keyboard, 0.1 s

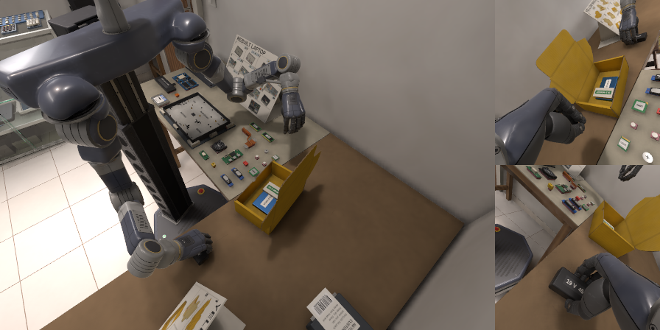R -189 786 271, 0 100 0, 69 0 72, 40, tips 16 18 125, 21 72 126, 4 74 125, -13 71 122, -28 70 109. L 140 620 664, 2 99 -14, -11 14 98, 0, tips 14 -40 124, 22 -49 125, 4 -50 125, -12 -51 122, -28 -53 109. Base. Camera 805, -1 78 62, 100 2 0

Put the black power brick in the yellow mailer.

R> x17 thumb 0 4 -1 index 0 -2 -1 middle 0 -1 -1 ring 0 -1 0
